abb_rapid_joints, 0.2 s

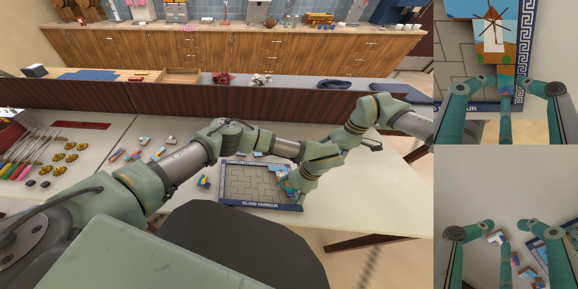R joints 91 38 -100 71 -116 97 52, 601 -300 101, 0 0 -100, -65 76 0, 43, tips 0 -29 147, 26 15 147, -26 15 147. L joints 76 -14 -94 73 -135 102 10, 427 -179 28, 1 -1 -100, 70 -71 1, 37, tips 0 27 147, 24 -13 147, -22 -13 146. Torso joints 356. Base. Head 19 48. Camera 102 23 588, 63 22 -75, 32 -95 0
T_ROB_R: MoveAbsJ [91.1,38.2,-100.1,70.7,-116.0,97.2,52.4], vmax, fine, tool0;
T_ROB_R: g_MoveTo 43.3;
T_ROB_R: Set_thumb [0.0,-29.5,146.7];
T_ROB_R: Set_index [25.5,15.1,146.9];
T_ROB_R: Set_middle [-25.7,15.1,147.1];
T_ROB_L: MoveAbsJ [76.4,-14.0,-94.1,72.5,-135.3,102.4,10.3], vmax, fine, tool0;
T_ROB_L: g_MoveTo 36.9;
T_ROB_L: Set_thumb [0.0,27.0,146.5];
T_ROB_L: Set_index [23.6,-12.7,146.9];
T_ROB_L: Set_middle [-22.1,-13.0,146.3];
Set_torso [355.9];
Set_base [0.0,0.0,0.0];
Set_head [18.8,48.1];

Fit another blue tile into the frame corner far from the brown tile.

T_ROB_R: g_MoveTo 43.0;
T_ROB_R: Set_thumb [0.0,-29.6,146.7];
T_ROB_R: Set_index [24.9,14.3,146.8];
T_ROB_R: Set_middle [-25.6,15.1,147.2];
T_ROB_L: g_MoveTo 40.0;
T_ROB_L: Set_thumb [0.0,28.0,146.5];
T_ROB_L: Set_index [24.3,-13.5,146.9];
T_ROB_L: Set_middle [-23.8,-13.9,146.2];
Set_base [-0.1,-0.1,0.0];
